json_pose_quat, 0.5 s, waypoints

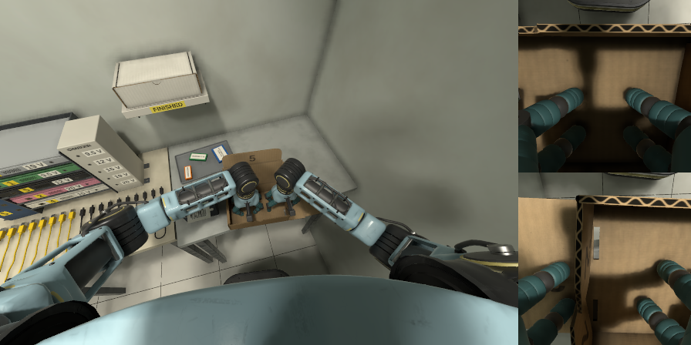R 396 -126 818, 4 0 -100, -10 100 0, 70, tips 19 -36 129, 19 51 131, -19 37 131, -19 -34 131. L 388 3 820, -1 0 -100, -4 100 0, 33, tips 19 25 131, 19 -25 131, -19 -25 131, -19 25 131. Base. Head -7 57. Camera 123 -9 1479, 53 -6 -84, -12 -99 0
{"right": {"position": [0.396, -0.126, 0.818], "rotation": [0.019, -0.050, 0.999, 0.001], "gripper": 0.070, "thumb": [0.019, -0.036, 0.129], "index": [0.019, 0.051, 0.131], "middle": [-0.019, 0.037, 0.131], "ring": [-0.019, -0.034, 0.131]}, "left": {"position": [0.388, 0.003, 0.820], "rotation": [0.003, 0.022, -1.000, 0.000], "gripper": 0.033, "thumb": [0.019, 0.025, 0.131], "index": [0.019, -0.025, 0.131], "middle": [-0.019, -0.025, 0.131], "ring": [-0.019, 0.025, 0.131]}, "base": [0.000, 0.000, 0.000], "head": [-0.117, 1.001]}

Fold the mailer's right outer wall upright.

{"right": {"position": [0.385, -0.140, 0.880], "rotation": [0.175, -0.021, 0.984, 0.002], "gripper": 0.035, "thumb": [0.019, -0.023, 0.131], "index": [0.019, 0.027, 0.132], "middle": [-0.019, 0.023, 0.131], "ring": [-0.019, -0.023, 0.131]}, "left": {"position": [0.388, 0.004, 0.805], "rotation": [-0.001, 0.022, -1.000, 0.001], "gripper": 0.034, "thumb": [0.019, 0.024, 0.131], "index": [0.019, -0.026, 0.131]}, "head": [-0.115, 0.997]}
